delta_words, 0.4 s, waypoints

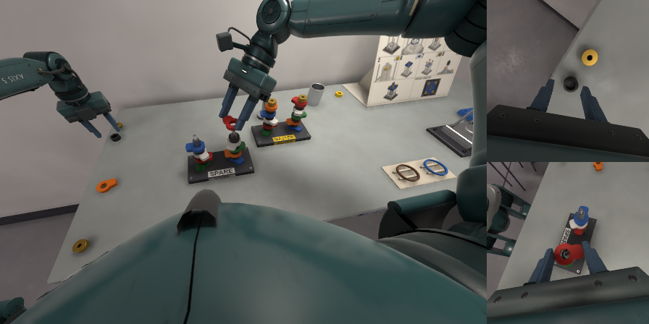R -29 258 323, -44 81 -38, -65 0 76, 50. L -472 386 423, 0 100 1, 85 0 52, 49. Base. Head -11 53. Camera 427, 0 80 60, 100 0 0

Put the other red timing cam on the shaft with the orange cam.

R right 1 down 20 ccw 1 close 10 L right 8 down 11 away 1 tipaway 0 B500500500 E500499
